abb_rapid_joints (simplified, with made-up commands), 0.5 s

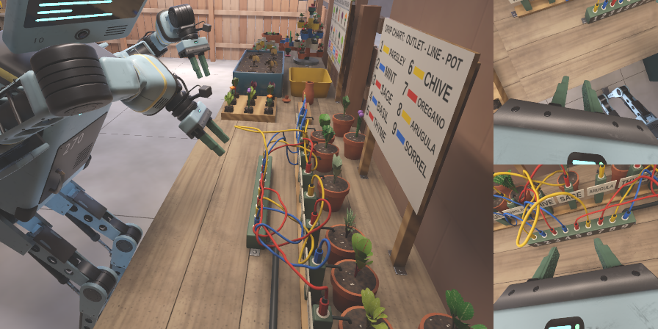R joints 152 20 -111 117 65 -74 103, 541 -44 978, 70 1 -72, 2 -100 0, 67. L joints 148 84 -80 128 108 -90 15, 404 339 1065, 38 -25 -89, -55 -83 -1, 27. Torso joints 339. Base. Camera 690 -810 1370, -9 86 -50, 99 11 2
T_ROB_R: MoveAbsJ [151.6,19.5,-110.6,117.1,65.4,-74.0,102.8], v10, fine, tool0;
T_ROB_R: g_MoveTo 67.2;
T_ROB_L: MoveAbsJ [148.2,84.1,-80.2,127.8,108.4,-89.9,14.7], v10, fine, tool0;
T_ROB_L: g_MoveTo 26.7;
Set_torso [339.3];
Set_base [0.0,0.0,0.0];

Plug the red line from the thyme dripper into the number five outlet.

T_ROB_R: MoveAbsJ [153.0,22.4,-94.3,121.1,82.6,-87.0,98.4], v200, fine, tool0;
T_ROB_R: g_MoveTo 91.5;
